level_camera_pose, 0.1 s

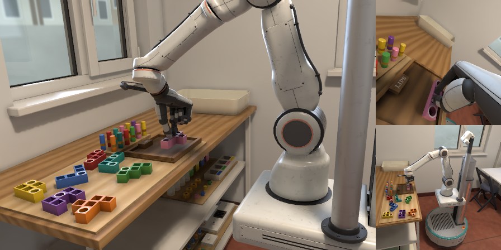R -76 350 1135, 2 100 5, 50 -5 87, 0, tips 21 54 176, 23 77 178, 9 64 89, -14 61 79, -31 59 72. Base. Camera 426, -1 27 96, 100 5 0
R481588534502600505550495587000t500500500i500500500m500500500r500500500l500500500 B500500500

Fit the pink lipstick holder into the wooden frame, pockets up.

R481588534502600504550495587000t502511497i502488496l501500500
